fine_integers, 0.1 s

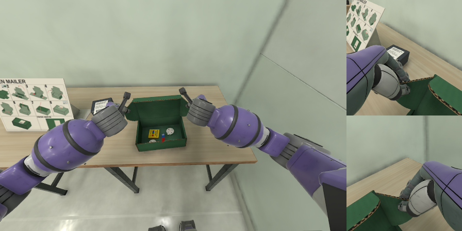R 498 -143 197, 59 33 -73, 52 -86 3, 0, tips 14 38 124, 20 50 125, 6 51 126, -10 44 55. L 500 151 197, 59 -34 -73, -53 -85 -3, 0, tips 14 -41 124, 22 -52 124, 6 -54 126, -10 -43 56. Base. Camera 87 -11 571, 68 -9 -73, -14 -99 0
49816,-14330,19695,-26682,-7605,-10627,0,1353,3846,12390,2003,4954,12519,628,5138,12578,-991,4359,5547,50007,15073,19680,26612,-7824,10619,0,1355,-4086,12362,2203,-5186,12430,579,-5388,12625,-1005,-4289,5582,0,0,0

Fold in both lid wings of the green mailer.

48850,-12800,19350,-26728,-7479,-10911,0,1820,5696,11691,2129,4014,12175,497,3832,11823,-990,4368,5549,49005,13602,19351,26618,-7527,10985,42,1916,-5834,11663,2213,-4592,12183,480,-3881,11821,-1003,-4292,5574,5,-7,1
